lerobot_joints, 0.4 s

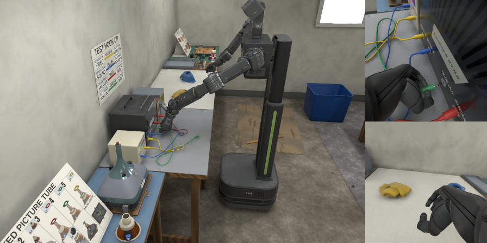R joints 25 107 -73 134 -9 -27 143, 355 -368 162, 23 41 -88, 87 -49 0, 9, tips 15 24 91, 15 54 92, 6 37 62, -8 33 55, -18 32 51. L joints 73 46 -112 69 63 -37 155, 620 334 34, 53 -48 -70, 1 -82 57, 2, tips 14 -28 90, 15 -48 92, 6 -37 53, -8 -36 47, -18 -35 43. Torso joints 741. Base. Camera 251 1807 911, 13 -87 -48, -99 -14 -1
{"right_j1.pos": 24.6, "right_j2.pos": 107.2, "right_j3.pos": -72.6, "right_j4.pos": 134.4, "right_j5.pos": -9.1, "right_j6.pos": -27.0, "right_j7.pos": 142.6, "right_grip.pos": 11, "right_thumb_x.pos": 14.7, "right_thumb_y.pos": 24.1, "right_thumb_z.pos": 90.5, "right_index_x.pos": 14.7, "right_index_y.pos": 54.0, "right_index_z.pos": 91.5, "right_middle_x.pos": 5.5, "right_middle_y.pos": 36.7, "right_middle_z.pos": 62.4, "right_ring_x.pos": -8.5, "right_ring_y.pos": 33.4, "right_ring_z.pos": 55.3, "right_little_x.pos": -17.7, "right_little_y.pos": 32.4, "right_little_z.pos": 50.5, "left_j1.pos": 72.8, "left_j2.pos": 45.5, "left_j3.pos": -112.3, "left_j4.pos": 68.8, "left_j5.pos": 62.6, "left_j6.pos": -36.5, "left_j7.pos": 155.4, "left_grip.pos": 2, "left_thumb_x.pos": 14.5, "left_thumb_y.pos": -28.0, "left_thumb_z.pos": 90.0, "left_index_x.pos": 15.4, "left_index_y.pos": -47.7, "left_index_z.pos": 91.6, "left_middle_x.pos": 5.6, "left_middle_y.pos": -37.4, "left_middle_z.pos": 53.0, "left_ring_x.pos": -8.1, "left_ring_y.pos": -35.7, "left_ring_z.pos": 47.3, "left_little_x.pos": -18.3, "left_little_y.pos": -35.4, "left_little_z.pos": 43.0, "t1.pos": 741.2, "forward.pos": 0.0, "left.pos": 0.0, "turn_left.pos": 0.0}

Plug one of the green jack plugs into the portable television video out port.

{"right_j1.pos": 24.6, "right_j2.pos": 107.2, "right_j3.pos": -72.7, "right_j4.pos": 134.4, "right_j5.pos": -9.1, "right_j6.pos": -27.0, "right_j7.pos": 142.6, "right_grip.pos": 11, "right_thumb_x.pos": 14.8, "right_thumb_y.pos": 24.2, "right_thumb_z.pos": 90.5, "right_index_x.pos": 14.9, "right_index_y.pos": 54.4, "right_index_z.pos": 91.8, "right_middle_x.pos": 5.5, "right_middle_y.pos": 36.9, "right_middle_z.pos": 62.0, "right_ring_x.pos": -8.6, "right_ring_y.pos": 33.5, "right_ring_z.pos": 55.3, "right_little_x.pos": -17.4, "right_little_y.pos": 32.6, "right_little_z.pos": 51.1, "left_j1.pos": 72.6, "left_j2.pos": 43.9, "left_j3.pos": -111.6, "left_j4.pos": 65.5, "left_j5.pos": 65.4, "left_j6.pos": -36.3, "left_j7.pos": 152.1, "left_grip.pos": 0, "left_thumb_x.pos": 15.2, "left_thumb_y.pos": -34.0, "left_thumb_z.pos": 87.2, "left_index_x.pos": 16.4, "left_index_y.pos": -41.7, "left_index_z.pos": 88.6, "left_middle_x.pos": 5.6, "left_middle_y.pos": -37.5, "left_middle_z.pos": 53.0, "left_ring_x.pos": -8.2, "left_ring_y.pos": -35.8, "left_ring_z.pos": 47.0, "left_little_x.pos": -18.1, "left_little_y.pos": -35.4, "left_little_z.pos": 43.1, "t1.pos": 741.2, "forward.pos": 0.0, "left.pos": -0.1, "turn_left.pos": 0.0}
